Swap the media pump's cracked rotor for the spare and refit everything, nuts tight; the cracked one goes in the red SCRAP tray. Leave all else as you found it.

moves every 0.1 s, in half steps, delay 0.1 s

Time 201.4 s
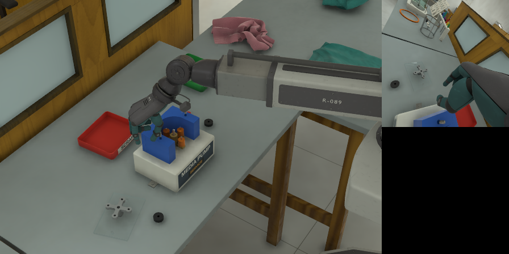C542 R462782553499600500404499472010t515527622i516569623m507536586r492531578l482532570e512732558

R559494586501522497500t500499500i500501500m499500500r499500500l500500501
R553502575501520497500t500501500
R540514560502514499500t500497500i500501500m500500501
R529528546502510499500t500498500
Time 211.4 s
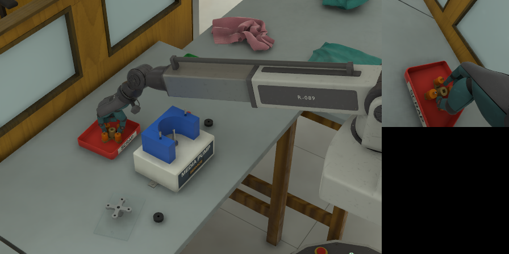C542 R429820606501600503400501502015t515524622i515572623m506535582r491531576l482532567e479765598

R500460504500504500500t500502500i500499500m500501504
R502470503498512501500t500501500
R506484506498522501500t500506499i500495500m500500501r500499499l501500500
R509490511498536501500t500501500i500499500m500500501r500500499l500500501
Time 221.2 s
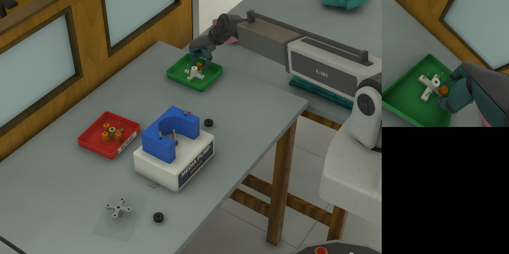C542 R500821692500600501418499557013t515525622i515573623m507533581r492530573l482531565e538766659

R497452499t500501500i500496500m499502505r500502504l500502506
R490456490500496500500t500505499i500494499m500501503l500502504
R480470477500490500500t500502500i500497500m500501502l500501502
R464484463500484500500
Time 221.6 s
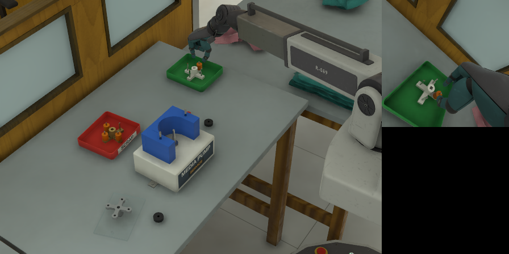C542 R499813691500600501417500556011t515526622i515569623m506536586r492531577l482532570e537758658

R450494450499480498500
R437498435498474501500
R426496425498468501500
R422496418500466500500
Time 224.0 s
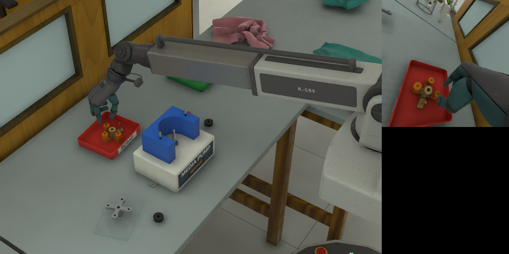C542 R424814612500600500414500448010t515527622i515568623m506536587r492532578l482532570e468760618

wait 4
R502500503
hold
hold
hold
R499510503500502500500
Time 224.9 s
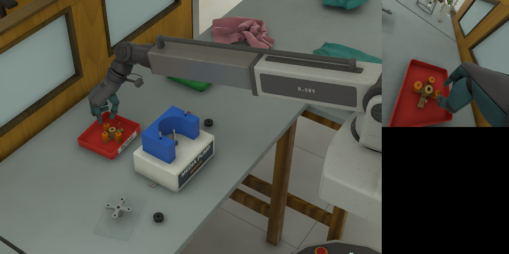C542 R424814612500600500414500448010t515527622i515568623m506536587r492532578l482532570e468760618

R499524503500504500500
R499530503500504500500
R499528503t500501500i500497499
R501520502t500504500i500494499
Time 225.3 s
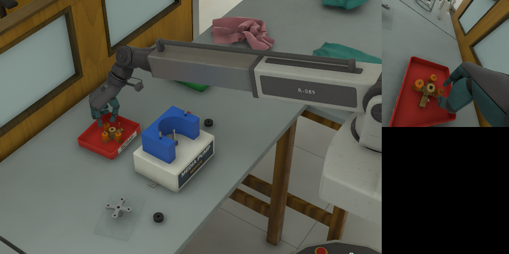C542 R424818612500600500413500450010t515527622i515568623m506536587r492532578l482532570e468764618

R501512502i500496499
R501506502t500504500i500501500
Rt500504500i500502500
Ri500502501
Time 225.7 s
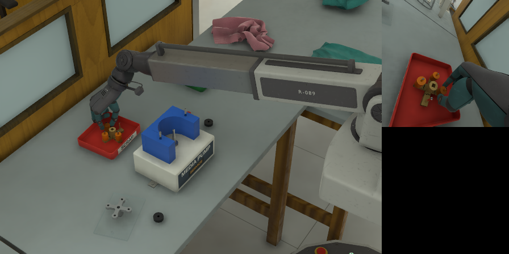C542 R424822613500600500413500450005t515531622i516564622m506537587r492532578l482532570e468767618

hold
hold
Ri500497500
Rt500504500i500495499
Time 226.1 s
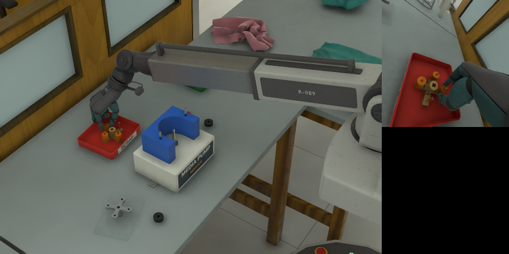C542 R424822613500600500413500450004t515533622i515567623m506537587r492532578l482532570e468767618

Rt500502500i500499500
Rt500504498i500496499m500499499
Rt501509496i501491498m500498496r500499496l501500497
Rt501512495i502487497l502499496
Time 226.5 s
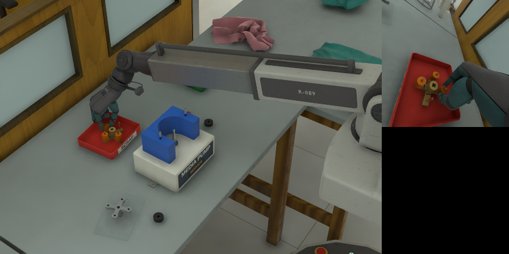C542 R424822613500600500413500450002t515534622i515566623m506536587r492532578l482532570e468767618

Rt501511496m500498496r500499496
R501492502m500498496r500499496l502499496
R501480502m500498496r500499496l501499496
R501464502m501499496r500499496l501499496
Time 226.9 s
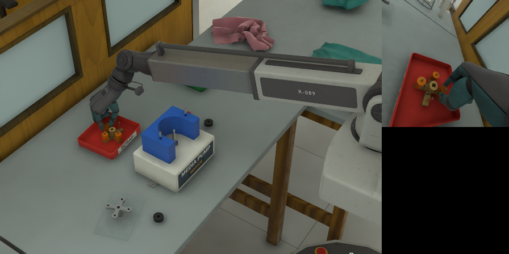C542 R424821613500600500413500450000t515535621i516564622m506534582r492531574l483531565e468767618

R501450502m501499496r500499496l501499496
R507450508500504500500m500499496r500499496l501500497
R515460514500508500500m500499496r500499496
R529474530500514500500m500499496r500499496l500501499
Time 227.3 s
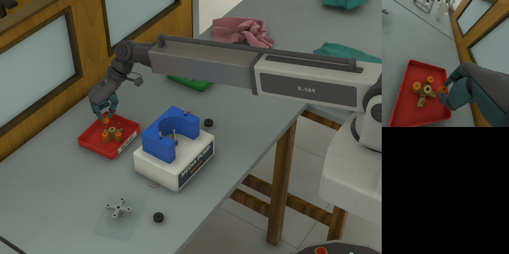C542 R425812613500600501413500451000t515535621i516564622m507533577r492529569l484530560e469758618

R542488545500520500500
R559494561498526501500m500500497r499500496l500501499
R570496573500532500500
R577496580500538500500
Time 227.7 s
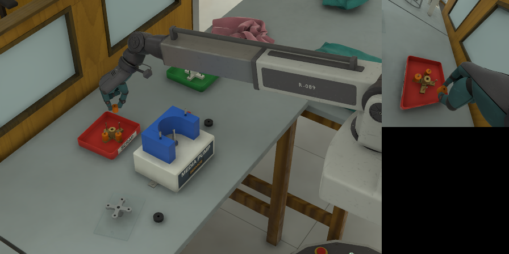C542 R434808622500600500406500465000t515535621i516564622m507532573r492528566l483530558e479755622

R581496583500540500500m500500497r500500497l500500499
R583494583502540499500
R581494583502538499500
R582496584500538500500
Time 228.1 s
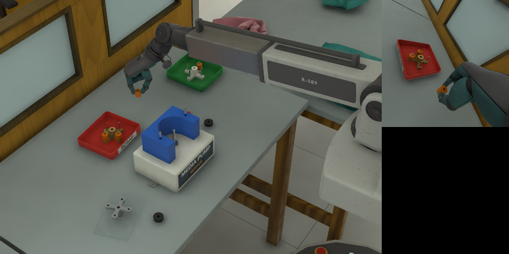C542 R451807640500600500400500494000t515535621i516564622m507532570r492529564l483531556e498754630

R582496584500540500500
R582494584501540497500
R581494583501538497500
R577496580502538499500
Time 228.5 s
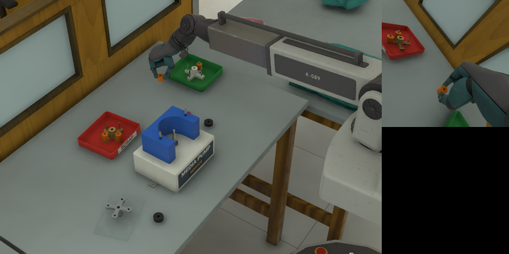C542 R470806659500600500403500524000t515535621i516564622m507532570r492528564l483531556e515753638

R574496575502536499500
R563498565502532499500
R550500554502524499500
R534512538502516499500
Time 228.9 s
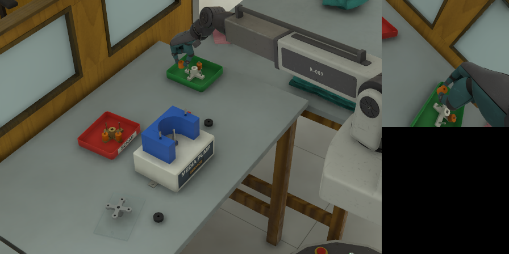C542 R486806675499600500413500549000t515535621i516564622m507532570r492528564l483531556e528752645

R519524521501510497500
R509528511501506497500
R502524503500502500500
R500516500
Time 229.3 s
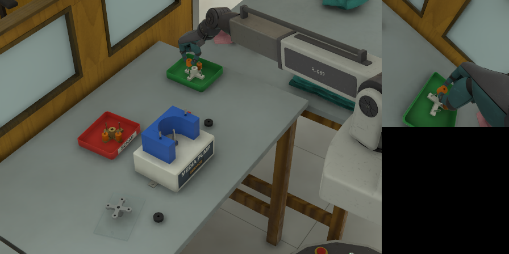C542 R491810681500600500418500557000t515535621i516564622m507532570r492528564l483531556e531755648

R500508500
R498504501
hold
hold
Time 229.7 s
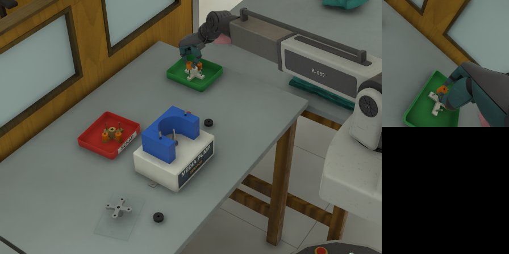C542 R491812681500600500418500557000t515535621i516564622m507532570r492528564l483531556e531758648

R500500500
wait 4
R500508500
R500514500
R500512500
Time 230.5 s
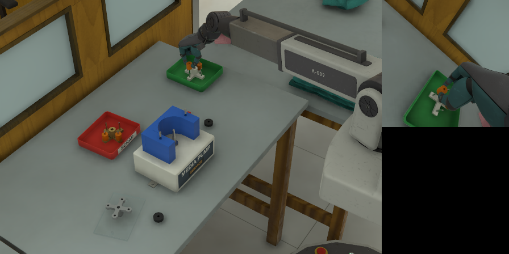C542 R491813681500600500418500557000t515535621i516564622m507532570r492528564l483531556e531758648

R500510500
R500508500
R500506500
hold
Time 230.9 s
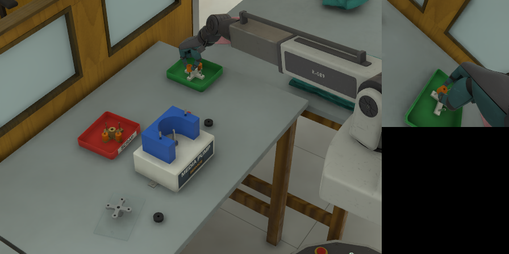C542 R491815681500600500418500557000t515535621i516564622m507532570r492528564l483531556e531760648

hold
hold
R501512502
R501524502
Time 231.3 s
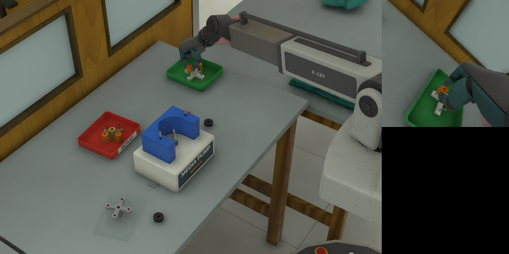C542 R491815681500600500418500557000t515535621i516564622m507532570r492528564l483531556e531761648

R498528501
R498528501t501508497i501491498r500500499
R500520500t500503499i500497499r500500499
R500512500t500499500i500501500r499500500
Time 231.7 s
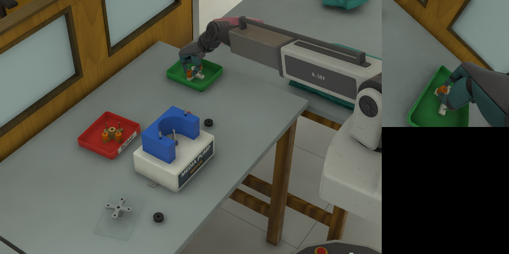C542 R491822681500600500418500557000t515534621i515564622m507532570r492528564l483531556e531766649

Rr499500500
Rt500499500i500501500r500500499
Rt500499500i500501500r501500500
Rt500498500i500502500
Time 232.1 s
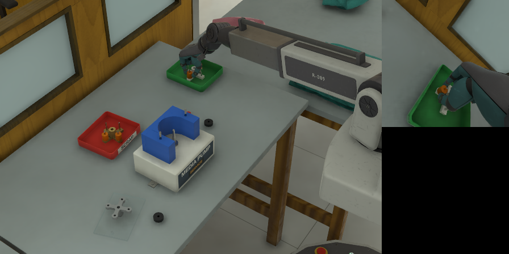C542 R491823681500600500418500557002t515533621i515566622m507532570r492528564l482531556e531767648

hold
Rt500496500i500503500m500500503r499500502l500500502
Rt500493500i499504500r499501505l500499505
Rm499502508r499501505l500501507
R500498500m499501509r499502510l500501510
R500488500m499503510
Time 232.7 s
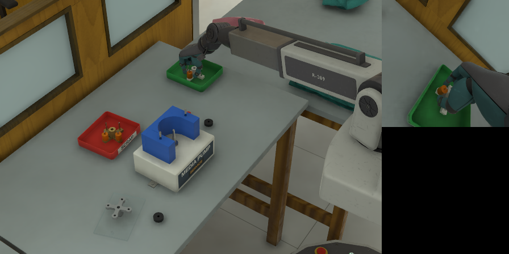C542 R491823681500600500418500557011t515526621i515571622m507532573r492529569l482530560e531767648

R500476500m500502506r500502506l500501505
R498460501m500503505l500501502
R496450498t500501501i500502501m500502505r500501502l500501503
R487458486t500502501i500498501r500500501l500501503
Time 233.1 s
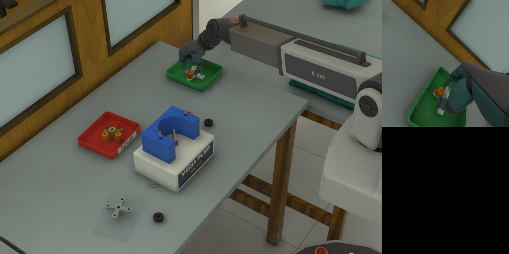C542 R491817681500600500418500557014t515525621i515572622m506535583r492531577l482532568e531762648

R478474474500502500500
R461486458500504500500t501504499i501495499
R447492441500504500500t500501500i500498500
R433496425500504500500
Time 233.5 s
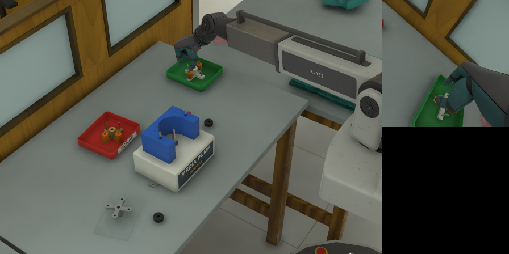C542 R486811675500600500419500558011t515527622i515569623m506536587r491532579l482532570e527756642

R426496416500506500500t500499500
R423496411500506500500t500499500
R423496411500506500500
R423496411498506501500
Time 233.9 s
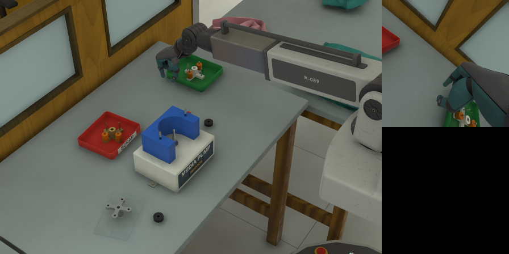C542 R471810656500600501421500562011t515527622i515569623m506536587r491532579l482532570e513755626

R423496411498506501500
R422498409500506500500
R423498411500506500500
R423496411498506501500
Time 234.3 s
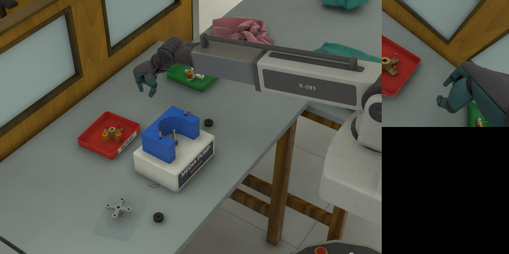C542 R453809636500600501424500565011t515527622i515569623m506536587r491532579l482532570e497755607

R423496411498506501500
R424496413500506500500
R428496419500504500500
R440498433498504501500
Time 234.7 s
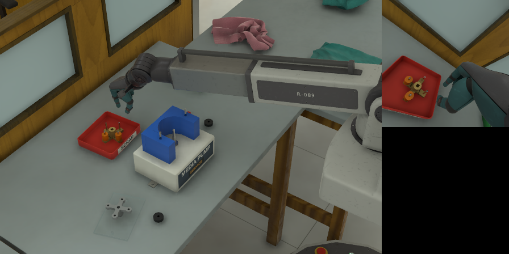C542 R436808616500600500428500569011t515527622i515569623m506536587r491532579l482532570e481754590

R453500447
R470512464500502500500
R481526479
R492528493
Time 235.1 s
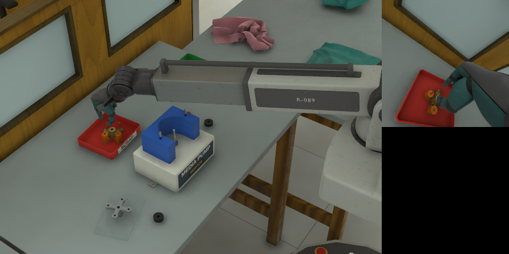C542 R425809603500600500429500571011t515527622i515569623m506536587r491532579l482532570e471755579

R500522500
R501514502
R501508502
hold
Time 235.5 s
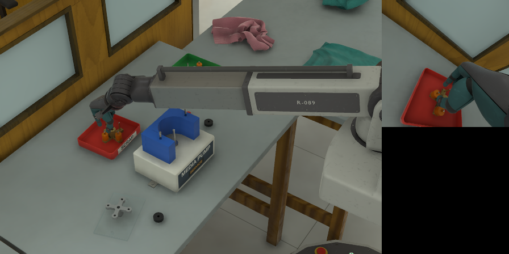C542 R424814602500600500430500571011t515527622i515569623m506536587r491532579l482532570e470759578

hold
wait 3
R500498504
hold
hold
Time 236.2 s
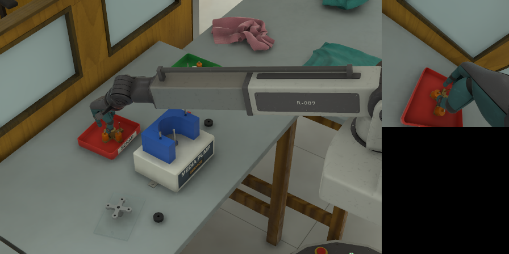C542 R424814602500600500429500571011t515527622i515569623m506536587r491532579l482532570e470760578

hold
R501512502
R500524500498498501500
R500530500
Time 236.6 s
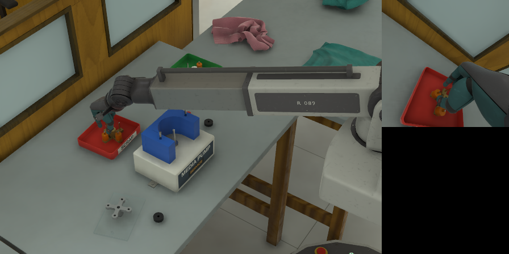C542 R424816602500600500429500571011t515527622i515569623m506536587r491532579l482532570e470761578

R501530502500498500500t500502500i500497500
R499522503t500505500i501493499
R499512503
Rt500505500
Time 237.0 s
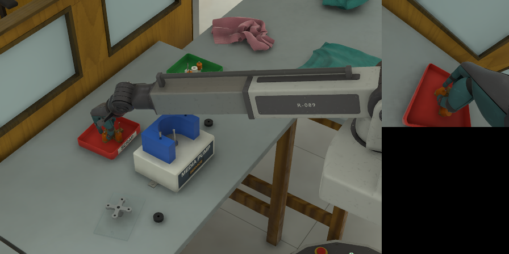C542 R424821602500600500428500570006t515529622i515564622m506536587r491532579l482532570e470766578

Rt500501500i499504501
Rt500505498i500499500m500499499r500499498l500500499
Rt501509497i501494499m500498496r500499496l501499496
Rt501512496i502488498
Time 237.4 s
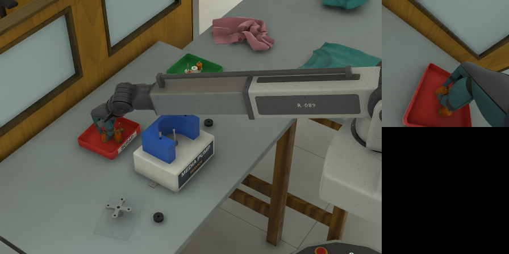C542 R424822602500600500428500570003t515533622i515565623m506536586r492531578l482532570e470766578

R501500502m500498496r500499496l502499496
Rt501511497i502488498m500498496r500499496l502500496
Rt501512496m500498496r500499496
R501492502m500499496r500499496l501499496
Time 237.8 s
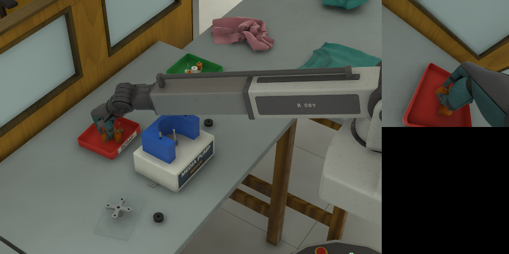C542 R424822602500600500428500570000t515533622i516563622m506533581r492530573l483531564e470766578

R501480502i501490498m501499496r500499496l500499496
R501464502m501499496r500499496
R502448503m500499496r500499496l500500497
R508450509500502500500m500499496r500499496
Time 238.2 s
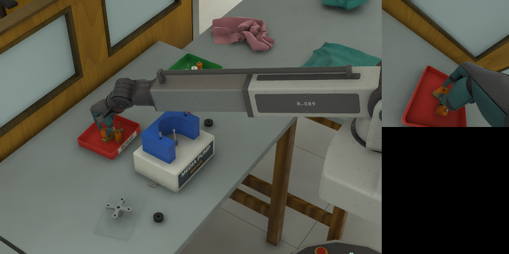C542 R424816602500600500428500570000t515533622i516562622m507532576r492529569l483530559e470763578

R516462519500506500500
R529476534500514500500t502513496m500500497r500500497l500501499
R544490548500520500500
R560494563500524500500
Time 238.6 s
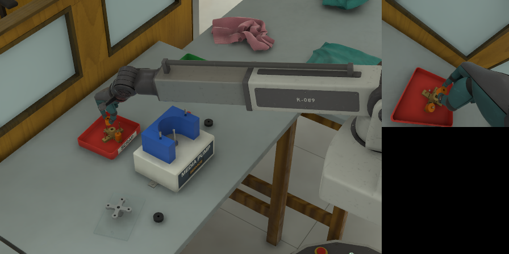C542 R429809607500600500434500575000t515533622i516562622m507531572r492528566l483531557e473755580

R572496576500530500500m500501498r500501498
R579496584500534500500
R583496586500534500500
R583496586500534500500
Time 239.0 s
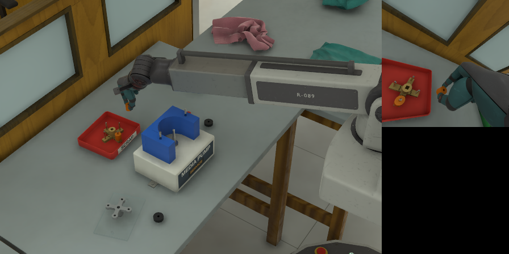C542 R445808624499600500453500588000t516533622i516562622m507532570r492529565l483531557e483754590

R581496587502534499500
R581496587501534497500
R581496587501536497500
R583498586502536499500
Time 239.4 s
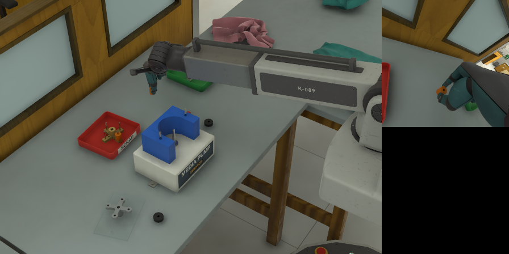C542 R461807640499600500474500597000t516533622i516562622m507533570r492529564l483531557e493753603

R583496586502534499500
R582496589500534500500
R581496587499534498500
R579496584501534497500
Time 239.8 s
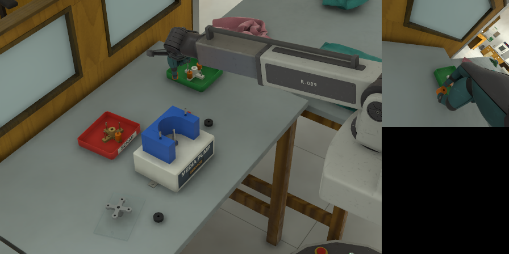C542 R481806662499600500504500600000t516533622i516562622m507533570r492529564l483531557e503753617

R575496581502532499500
R565498571502528499500
R551500556502524499500
R537512539502516499500
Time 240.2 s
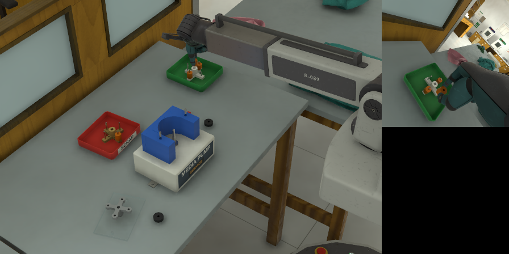C542 R497806678499600500527500596000t516533622i516562622m507533570r492529564l483531557e511752632

R523524524499510498500
R510528513
R502524503
R500516500
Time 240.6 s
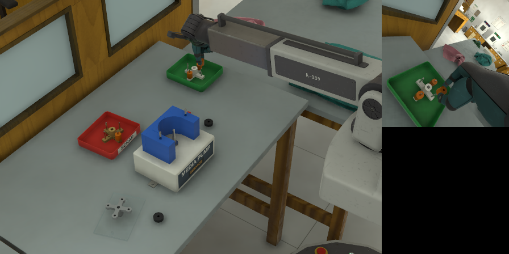C542 R501810683500600500533500594000t516533622i516562622m507533570r492529564l483531557e513756638

R500510500
hold
hold
R498500501
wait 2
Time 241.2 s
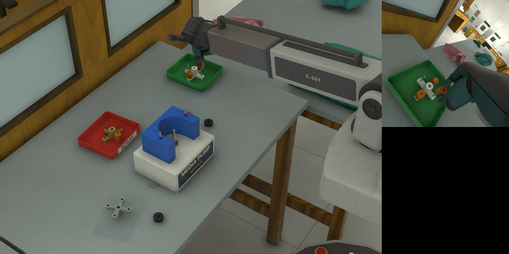C542 R501812683500600500533500594000t516533622i516562622m507533570r492529564l483531557e513758638

R497500499
hold
hold
R500508500
R499514498
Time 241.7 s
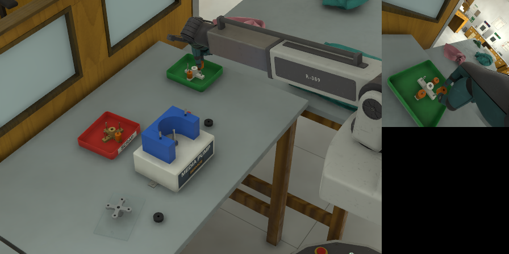C542 R501812683500600500533500594000t516533622i516562622m507533570r492529564l483531557e513758638

R499514498
R500510500
R500506500
hold
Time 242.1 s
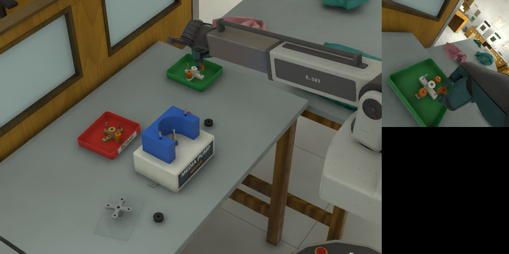C542 R501815682500600500533500594000t516533622i516562622m507533570r492529564l483531557e513760638

hold
hold
hold
R501512502
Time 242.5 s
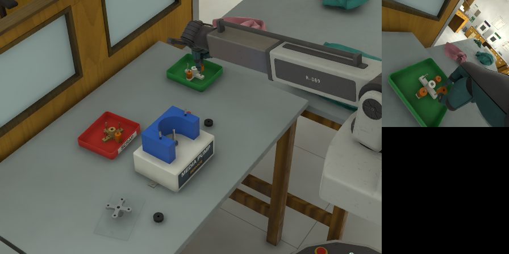C542 R501815682500600500533500594000t516533622i516562622m507533570r492529564l483531557e513760638

R501524502
R500528500
R498526501t501510497i501493499
R498520501t500503499i500498500
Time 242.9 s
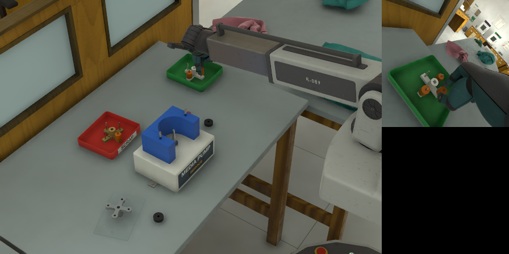C542 R501819682500600500533500594000t516533622i516562622m507533570r492529564l483531557e513764638

R500512500t500499500i500501500r500500501
Rr500500501
Rt500499500i500501500r500500499
Rt500499500r500500499
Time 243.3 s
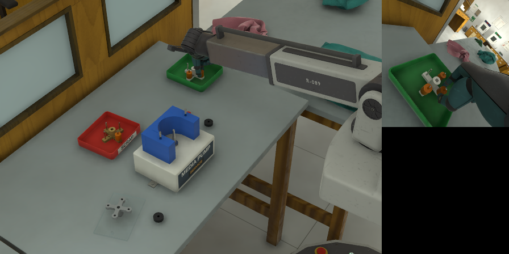C542 R501822682500600500533500594002t516532622i516564623m507533570r492529565l483531557e513766638

Rt500497500i499503500
Rt500494500i499506501m500500504r500500503l500499504
Rt500499500i500501500m500500507r499501507l500500504
Rt500498500i500502500m499502511r499501505l500500509
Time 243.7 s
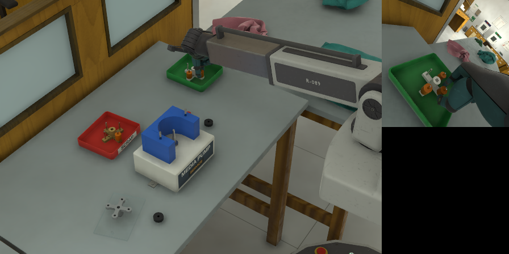C542 R501822682500600500533500594006t516529622i515567623m507533571r492529566l483531557e513767638

Rt500497500i500503500m500502507l500500505
Rm500501505r500501503l500500506
Rm500501503r500501503l500500505
Rm500501503r500501503
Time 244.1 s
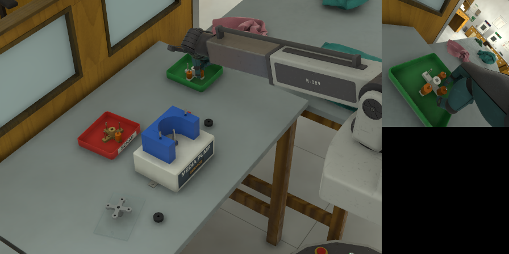C542 R501822682500600500533500594012t515525622i515570623m507534581r492530573l482531565e513766638

Rm500501503r500501503
R498492501m500501503l500501502
R498480501m499501503r500500502l500501502
R500464500
